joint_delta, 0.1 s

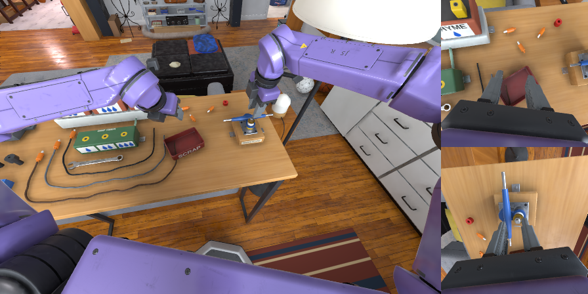R joints 124 17 64 80 95 87 91, 578 -9 135, 14 6 -99, -87 -47 -16, 29. L joints 133 66 65 129 57 92 35, 499 253 144, 50 0 -86, 0 -100 0, 45. Torso joints 736. Base. Head 10 54. Camera 142 43 515, 57 8 -82, 17 -99 2

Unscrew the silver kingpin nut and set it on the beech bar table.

R484447478419527579704500 B500500500
